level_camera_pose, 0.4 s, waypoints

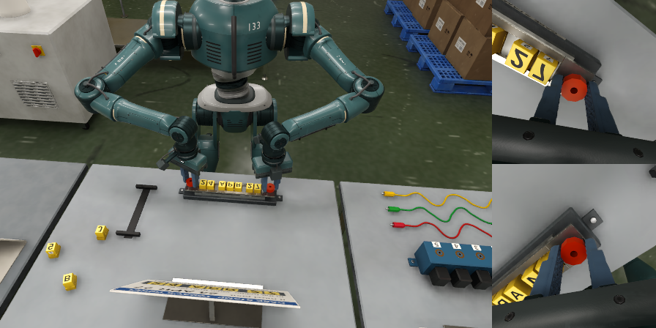R -162 765 685, -1 100 0, -85 -1 52, 28. L 90 765 664, 1 100 0, 97 -1 25, 28. Base. Camera 822, 1 71 71, 100 -2 0
R459691421499600500415499552028 L523691416501600500597499525028 B500500500

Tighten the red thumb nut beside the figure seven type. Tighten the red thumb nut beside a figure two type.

R459691421501600500488500599023 L522691416499600499581500441023
